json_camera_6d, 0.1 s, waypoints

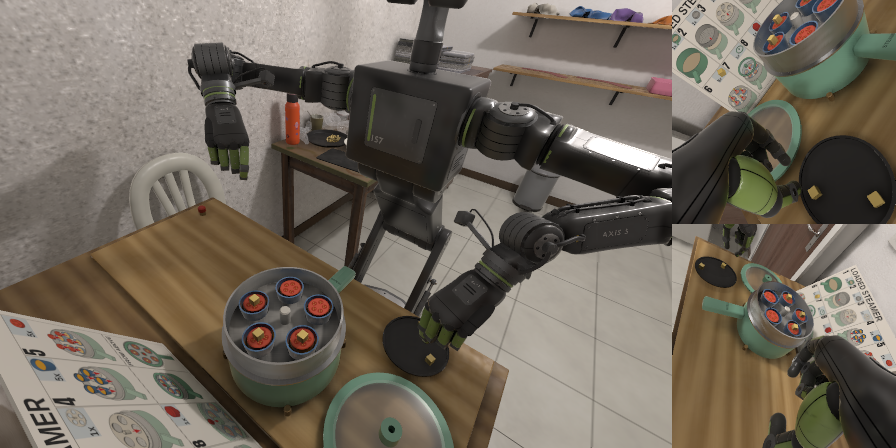R -201 -105 645, -7 81 59, 40 57 -72, 27, tips 16 18 107, 16 76 108, 6 43 74, -10 40 66, -21 39 59. L 173 192 534, -9 81 58, 88 -21 43, 9, tips 15 -30 124, 15 -64 126, 6 -43 74, -10 -40 66, -21 -39 60. Base. Camera 1378, 8 -80 -59
{"right": {"position": [-0.201, -0.105, 0.645], "rotation": [0.915, -0.179, 0.361, 0.396, 0.565, -0.724], "gripper": 0.027, "thumb": [0.016, 0.018, 0.107], "index": [0.016, 0.076, 0.108], "middle": [0.006, 0.043, 0.074], "ring": [-0.010, 0.040, 0.066], "little": [-0.021, 0.039, 0.059]}, "left": {"position": [0.173, 0.192, 0.534], "rotation": [-0.471, -0.551, 0.689, 0.878, -0.215, 0.429], "gripper": 0.009, "thumb": [0.015, -0.030, 0.124], "index": [0.015, -0.064, 0.126], "middle": [0.006, -0.043, 0.074], "ring": [-0.010, -0.040, 0.066], "little": [-0.021, -0.039, 0.060]}, "base": [0.000, 0.000, 0.000]}

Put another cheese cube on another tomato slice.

{"right": {"position": [-0.203, -0.104, 0.645], "rotation": [0.915, -0.179, 0.361, 0.396, 0.565, -0.724], "gripper": 0.027, "thumb": [0.017, 0.018, 0.107], "index": [0.016, 0.076, 0.107], "middle": [0.006, 0.043, 0.072], "ring": [-0.010, 0.040, 0.065], "little": [-0.022, 0.039, 0.059]}, "left": {"position": [0.184, 0.220, 0.553], "rotation": [-0.586, -0.517, 0.625, 0.806, -0.287, 0.518], "gripper": 0.009, "thumb": [0.015, -0.030, 0.124], "index": [0.015, -0.065, 0.125], "middle": [0.006, -0.043, 0.074], "ring": [-0.010, -0.040, 0.066], "little": [-0.021, -0.039, 0.059]}, "base": [0.000, 0.000, 0.000]}
